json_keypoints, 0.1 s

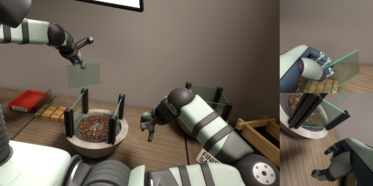R 394 -282 1018, 0 -1 -100, 87 49 0, 30, tips 13 10 105, 12 69 105, 5 36 62, -8 34 55. L 602 28 1160, 34 -39 -86, -78 -62 -3, 0, tips 13 -32 104, 19 -44 104, 6 -44 106, -9 -32 50. Base. Camera -181 -263 1490, 88 4 -47, 10 -99 11
{"right": {"points": [393.6, -280.9, 1138.5, 372.3, -294.2, 1018.5, 416.0, -269.3, 1018.5], "thumb": [13.0, 9.9, 104.8], "index": [12.5, 69.2, 105.4], "middle": [5.1, 36.5, 61.9], "ring": [-8.4, 33.9, 55.2]}, "left": {"points": [561.6, 74.4, 1262.6, 594.1, 21.7, 1159.3, 609.8, 34.1, 1159.8], "thumb": [12.7, -32.2, 103.9], "index": [19.2, -43.8, 104.5], "middle": [5.6, -43.7, 105.7], "ring": [-8.9, -32.3, 49.9]}, "base": [0.0, 0.0, 0.000]}

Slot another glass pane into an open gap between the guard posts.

{"right": {"points": [393.1, -280.7, 1138.7, 371.6, -294.2, 1018.6, 415.9, -269.0, 1018.7], "thumb": [13.1, 9.6, 104.8], "index": [12.5, 69.4, 105.4], "middle": [5.2, 36.4, 61.2], "ring": [-8.4, 33.7, 54.6]}, "left": {"points": [551.0, 39.3, 1292.1, 569.3, -19.4, 1188.5, 587.7, -11.5, 1189.2], "thumb": [14.7, -50.8, 96.1], "index": [17.6, -36.3, 101.2], "middle": [4.7, -36.8, 102.2], "ring": [-8.9, -32.4, 49.9]}}
